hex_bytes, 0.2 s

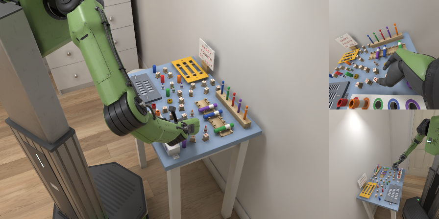R 36 851 828, -34 57 75, 94 24 25, 17, tips 15 24 124, 15 70 125, 6 43 74, -10 40 66. Base. Camera 927, -3 69 73, 100 4 0

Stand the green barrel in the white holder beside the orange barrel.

83E9B4818655684948D21800800800800800800800800800800800800800800800
